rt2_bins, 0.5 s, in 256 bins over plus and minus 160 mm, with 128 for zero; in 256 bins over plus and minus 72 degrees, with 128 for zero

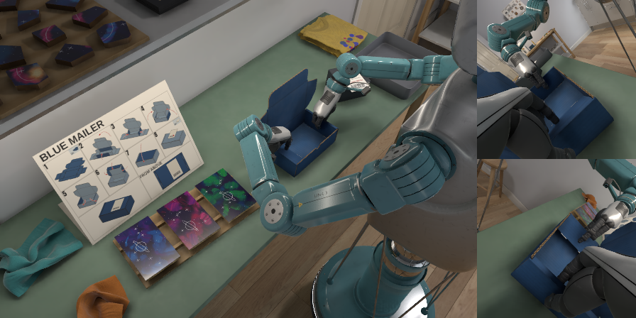R 449 -105 818, 6 -7 -100, 4 100 -7, 0, tips 13 38 124, 16 56 123, 6 45 63. L 462 100 832, -1 -11 -99, 5 99 -11, 28, tips 15 -19 124, 15 -80 126, 6 -44 74. Base. Camera -34 823 1856, 43 -46 -77, -72 -69 1

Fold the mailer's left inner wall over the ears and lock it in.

0 128 128 128 128 128 128 255 128 128 128 128 128 128 128 128 128 128 134 123 121 128 128 220 128 128 128 128 133 127 128 128 128 128 128 128
